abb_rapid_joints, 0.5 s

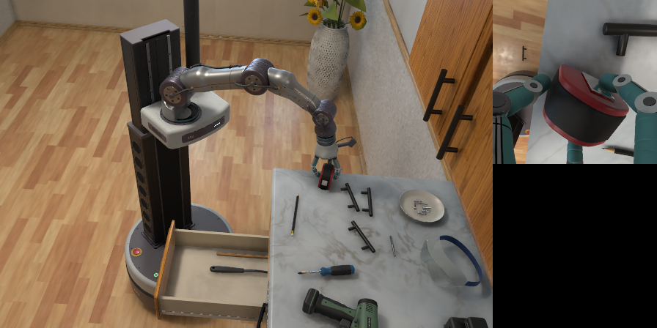R joints -27 61 55 52 88, 540 245 394, 18 9 -98, 49 -87 1, 49, tips 0 -32 124, 28 16 124, -25 14 124. Torso joints 676. Camera 1175 -745 1461, -53 51 -68, 66 75 5
MoveAbsJ [-26.9,60.5,55.4,52.2,87.8], vmax, fine, tool0;
g_MoveTo 48.5;
Set_thumb [0.0,-31.8,123.7];
Set_index [27.8,16.0,124.2];
Set_middle [-25.1,14.5,123.9];
Set_torso [676.0];

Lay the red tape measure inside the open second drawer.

MoveAbsJ [-26.9,60.5,55.5,52.1,87.8], vmax, fine, tool0;
g_MoveTo 26.9;
Set_thumb [0.0,-8.9,114.9];
Set_index [-4.2,-2.4,107.2];
Set_middle [5.2,-2.5,106.4];
